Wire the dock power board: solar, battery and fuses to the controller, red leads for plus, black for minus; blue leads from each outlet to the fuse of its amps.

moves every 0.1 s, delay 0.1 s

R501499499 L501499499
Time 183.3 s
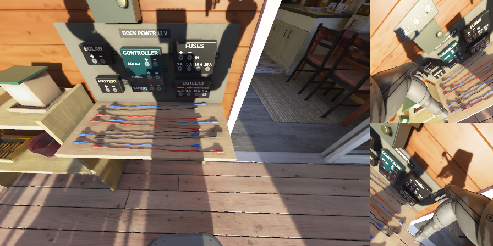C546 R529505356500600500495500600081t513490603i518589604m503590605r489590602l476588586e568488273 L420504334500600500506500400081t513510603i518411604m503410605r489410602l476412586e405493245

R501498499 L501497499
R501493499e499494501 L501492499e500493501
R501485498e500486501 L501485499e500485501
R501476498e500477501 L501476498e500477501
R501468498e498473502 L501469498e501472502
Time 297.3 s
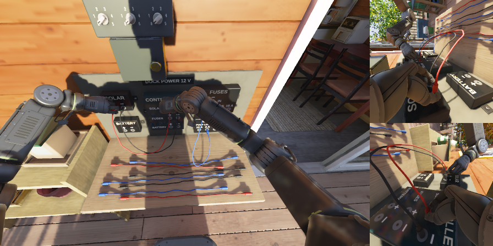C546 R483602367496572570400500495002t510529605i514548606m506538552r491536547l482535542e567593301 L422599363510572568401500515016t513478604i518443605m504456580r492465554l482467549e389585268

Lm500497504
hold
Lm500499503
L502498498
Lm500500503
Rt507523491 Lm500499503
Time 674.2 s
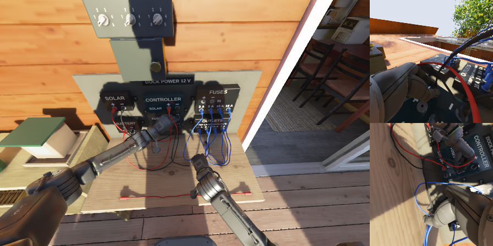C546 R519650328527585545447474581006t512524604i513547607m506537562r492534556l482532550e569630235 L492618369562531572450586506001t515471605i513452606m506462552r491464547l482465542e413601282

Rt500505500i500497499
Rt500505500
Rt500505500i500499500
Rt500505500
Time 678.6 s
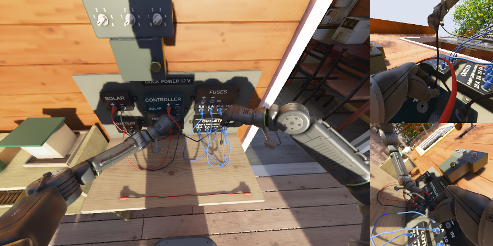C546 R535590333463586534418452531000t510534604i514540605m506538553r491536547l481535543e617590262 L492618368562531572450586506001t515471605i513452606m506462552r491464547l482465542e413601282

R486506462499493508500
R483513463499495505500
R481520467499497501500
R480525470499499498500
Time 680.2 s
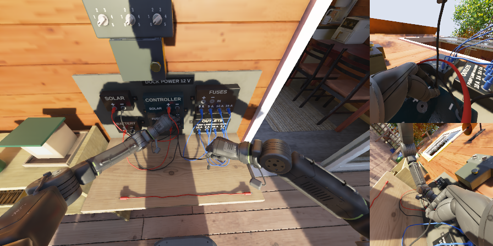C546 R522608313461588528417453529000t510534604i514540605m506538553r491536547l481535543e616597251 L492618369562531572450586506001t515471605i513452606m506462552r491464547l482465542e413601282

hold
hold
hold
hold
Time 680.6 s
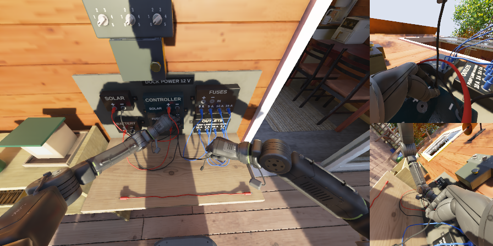C546 R522608313461588528417453529000t510534604i514540605m506538553r491536547l481535543e616598251 L492618369562531572450586506001t515471605i513452606m506462552r491464547l482465542e413601282

hold
hold
hold
hold
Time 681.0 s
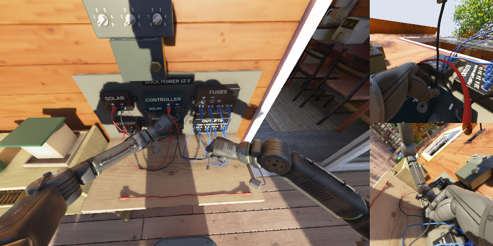C546 R522608313461588528417453529000t510534604i514540605m506538553r491536547l481535543e616598251 L492618369562531572450586506001t515471605i513452606m506462552r491464547l482465542e413601282

hold
hold
hold
hold
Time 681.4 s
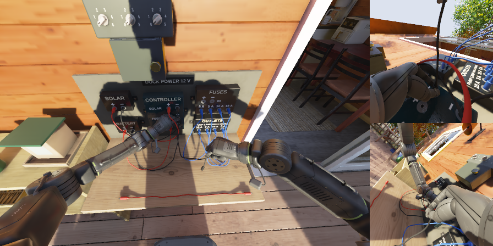C546 R522608313461588528417453529000t510534604i514540605m506538553r491536547l481535543e616597251 L492618369562531572450586506001t515471605i513452606m506462552r491464547l482465542e413601282

hold
hold
hold
hold
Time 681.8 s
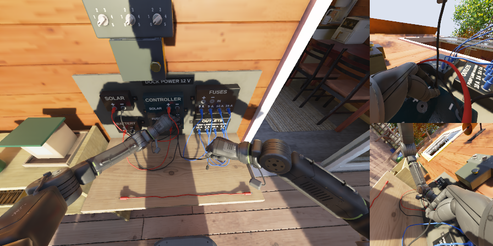C546 R522608313461588528417453529000t510534604i514540605m506538553r491536547l481535543e616597251 L492618369562531572450586506001t515471605i513452606m506462552r491464547l482465542e413601282

hold
hold
hold
hold
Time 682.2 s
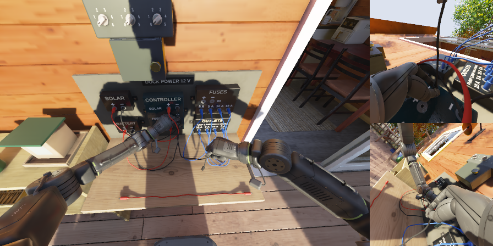C546 R522608313461588528417453529000t510534604i514540605m506538553r491536547l481535543e616597251 L492618369562531572450586506001t515471605i513452606m506462552r491464547l482465542e413601282

hold
hold
hold
hold
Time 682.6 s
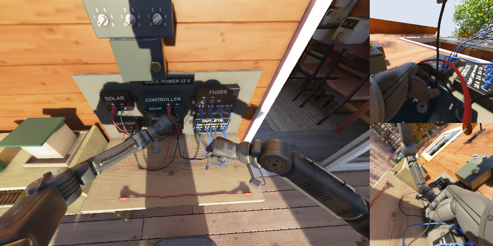C546 R522608313461588528417453529000t510534604i514540605m506538553r491536547l481535543e616597251 L492618369562531572450586506001t515471605i513452606m506462552r491464547l482465542e413601282

hold
hold
hold
hold
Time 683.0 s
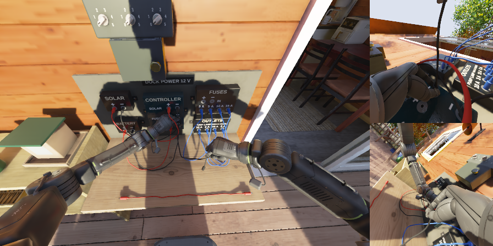C546 R522608313461588528417453529000t510534604i514540605m506538553r491536547l481535543e616597251 L492618369562531572450586506001t515471605i513452606m506462552r491464547l482465542e413601282

hold
hold
hold
hold
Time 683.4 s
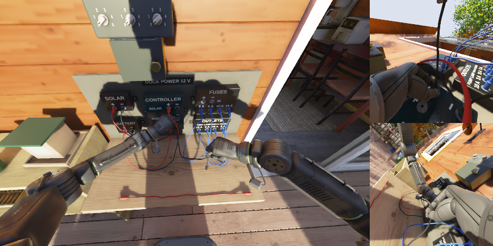C546 R522608313461588528417453529000t510534604i514540605m506538553r491536547l481535543e616597251 L492618369562531572450586506001t515471605i513452606m506462552r491464547l482465542e413601282

hold
hold
hold
hold
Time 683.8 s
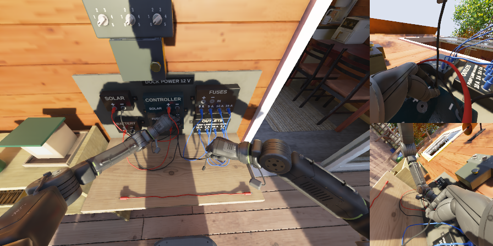C546 R522608313461588528417453529000t510534604i514540605m506538553r491536547l481535543e616597251 L492618369562531572450586506001t515471605i513452606m506462552r491464547l482465542e413601282

hold
hold
hold
hold
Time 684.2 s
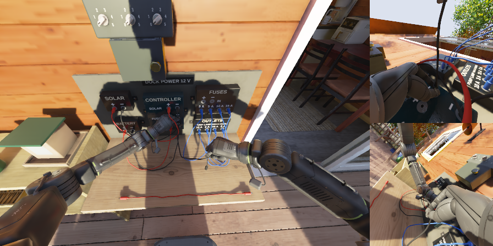C546 R522608313461588528417453529000t510534604i514540605m506538553r491536547l481535543e616597251 L492618369562531572450586506001t515471605i513452606m506462552r491464547l482465542e413601282

hold
hold
hold
hold
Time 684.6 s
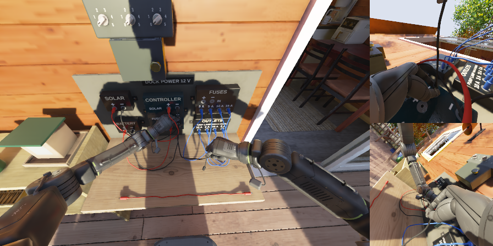C546 R522608313461588528417453529000t510534604i514540605m506538553r491536547l481535543e616597251 L492618369562531572450586506001t515471605i513452606m506462552r491464547l482465542e413601282

hold
hold
R500501499
R501502499500499500500
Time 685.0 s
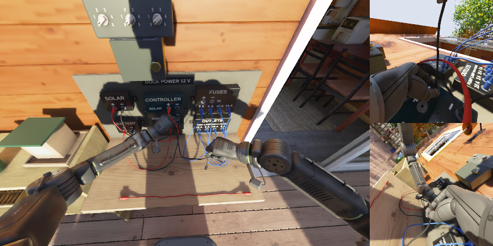C546 R522608313461588528417453529000t510534604i514540605m506538553r491536547l481535543e616597251 L492618369562531572450586506001t515471605i513452606m506462552r491464547l482465542e413601282

R502506498500498500500
R503511498499497500500
R505517497499496500500
R505522495498495499500
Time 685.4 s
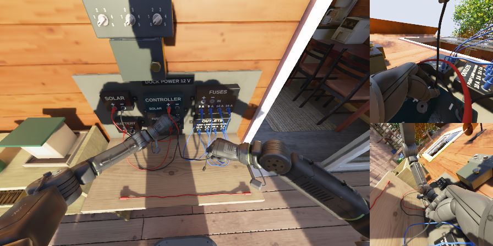C546 R523611313460588526416453527000t510534604i514540605m506538553r491536547l481535543e616597250 L492618369562531572450586506001t515471605i513452606m506462552r491464547l482465542e413601282

R502526493498493499500
R497528489497492499500
R490528486497492499500
R484526484497493499500
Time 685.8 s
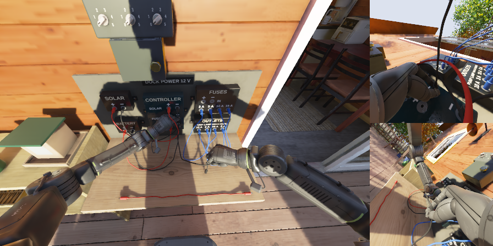C546 R523618311459589522414455523000t510534604i514540605m506538553r491536547l481535543e617596249 L492618369562531572450586506001t515471605i513452606m506462552r491464547l482465542e413601282

R479525484497495498500
R475525484497498496500
R473526485498503492500
R472526487498509489500
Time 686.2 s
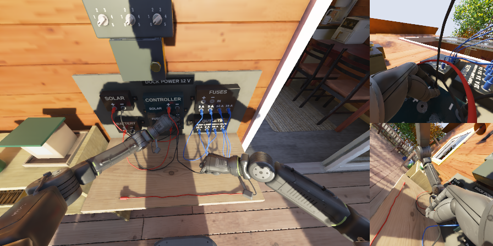C546 R517626306460590517412457520000t510534604i514540605m506538553r491536547l481535543e613602249 L492618369562531572450586506001t515471605i513452606m506462552r491464547l482465542e413601282

R473527490499513487500
R473527492499516487500
R474528494500516487500
R474528496500517486500
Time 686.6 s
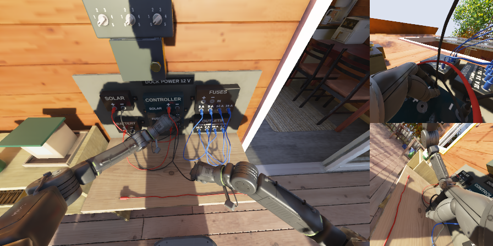C546 R509635303474595519410469532000t510534604i514540604m506538553r491536547l481535543e603613248 L492618369562531572450586506001t515471605i513452606m506462552r491464547l482465542e413601282

R475529497500517486500
R476529499500517486500
R478528500500516486500
R481526501500514487500e451520487
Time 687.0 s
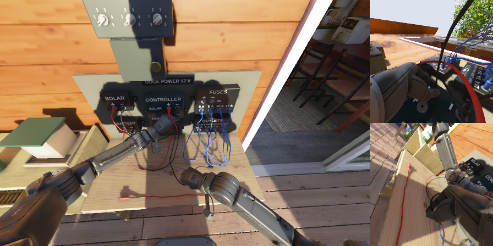C546 R502644302492597522414482547000t510534604i514540604m506538553r491536547l481535543e588623243 L492618369562531572450586506001t515471605i513452606m506462552r491464547l482465542e413601282

R483523500500512488500e457515489
R486520500500511490500
R488517500500509492500
R491513500500507494500
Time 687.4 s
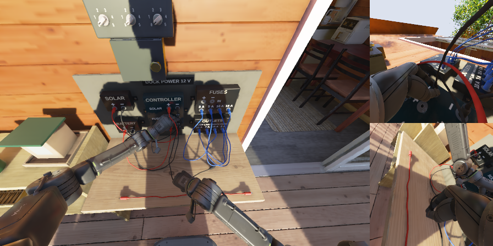C546 R497651303506597521419492558000t510534604i514540604m506538553r491536547l481535543e574629240 L492618369562531572450586506001t515471605i513452606m506462552r491464547l482465542e413601282

R493509500500505496500
R496506500500503497500
hold
hold
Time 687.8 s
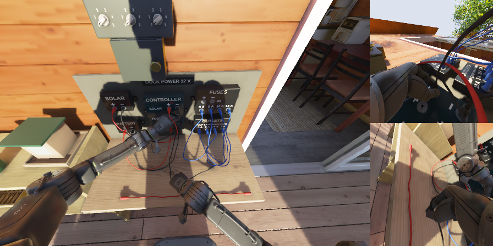C546 R495655303512597521422497563000t510534604i514540604m506538553r491536547l481535543e568630239 L492618369562531572450586506001t515471605i513452606m506462552r491464547l482465542e413601282

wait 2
R499500500
R497500500500499500500
R493501500500498499500
R489501500499497499500
